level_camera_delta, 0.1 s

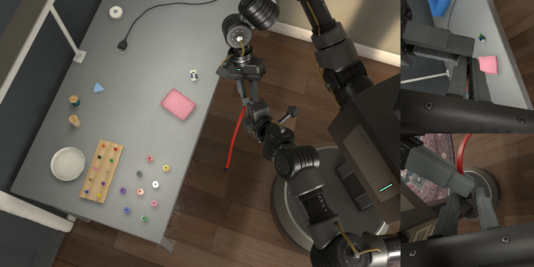R 114 1168 511, 20 82 -53, -87 40 29, 24. L 107 1168 489, -30 57 77, 20 82 -53, 5. Camera 1472, -2 95 32, 100 2 0

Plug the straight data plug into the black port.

L500500500500500500496
